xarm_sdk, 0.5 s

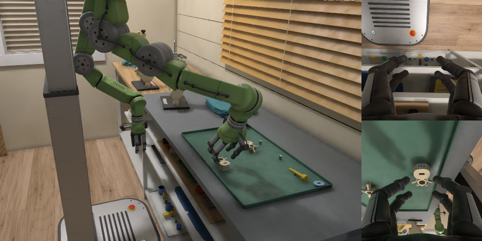R 383 -380 805, -2 38 -92, -100 -6 0, 46, tips 18 -31 146, 18 31 146, -18 31 146, -18 -30 146. L 207 189 577, 0 0 -100, 0 100 0, 59, tips 18 38 146, 18 -38 147, -18 -38 147, -18 38 147. Base. Camera -92 -1198 1320, 33 86 -39, 94 -35 2
right.set_servo_cartesian([383.2, -380.2, 804.8, 179.9, 22.4, -86.8])
right.set_gripper_position(309)
right.move_thumb(18.4, -31.1, 146.4)
right.move_index(18.4, 30.8, 146.4)
right.move_middle(-18.4, 30.7, 146.3)
right.move_ring(-18.4, -30.1, 146.2)
left.set_servo_cartesian([207.5, 188.7, 577.2, 180.0, -0.1, 179.9])
left.set_gripper_position(399)
left.move_thumb(18.4, 37.6, 146.4)
left.move_index(18.4, -37.6, 146.5)
left.move_middle(-18.4, -37.6, 146.5)
left.move_ring(-18.4, 37.6, 146.5)
base.move(0.0, 0.0, 0.0)

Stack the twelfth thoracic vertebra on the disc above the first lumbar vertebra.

right.set_servo_cartesian([382.8, -381.4, 782.6, 180.5, 21.8, -86.1])
right.set_gripper_position(219)
right.move_thumb(18.4, -24.8, 146.4)
right.move_index(18.4, 25.8, 146.4)
right.move_middle(-18.4, 23.3, 146.3)
right.move_ring(-18.4, -24.0, 146.2)
left.set_servo_cartesian([207.6, 188.7, 577.2, 180.0, -0.1, 179.9])
left.set_gripper_position(401)
left.move_thumb(18.4, 37.8, 146.4)
left.move_index(18.4, -38.1, 146.6)
left.move_middle(-18.4, -38.1, 146.6)
left.move_ring(-18.4, 38.1, 146.6)
base.move(0.0, 0.1, 0.0)
